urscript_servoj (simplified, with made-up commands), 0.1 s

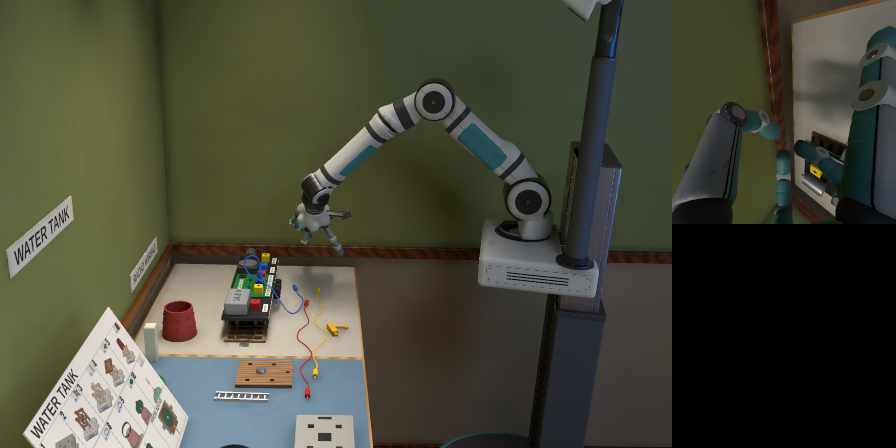R joints -3 41 95 -59 48 -2, 684 -126 163, 22 -63 -75, 71 63 -32, 24, tips 0 -20 133, 113 -37 129, 12 16 133, -12 16 133, -112 -36 130. Torso joints 707. Base. Camera 165 1856 902, 21 -92 -33, -97 -23 3
servoj([-0.0518, 0.7112, 1.6615, -1.0213, 0.8397, -0.0391])
rq_move(216)
set_thumb([0.000, -0.020, 0.133])
set_index([0.113, -0.037, 0.129])
set_middle([0.012, 0.016, 0.133])
set_ring([-0.012, 0.016, 0.133])
set_little([-0.112, -0.036, 0.130])
set_torso([0.707])
set_base([0.000, 0.000, 0.0000])

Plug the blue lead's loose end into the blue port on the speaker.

servoj([-0.0188, 0.7586, 1.5846, -0.8940, 0.8635, 0.1112])
set_thumb([0.000, -0.021, 0.133])
set_middle([0.012, 0.017, 0.133])
set_little([-0.113, -0.037, 0.128])
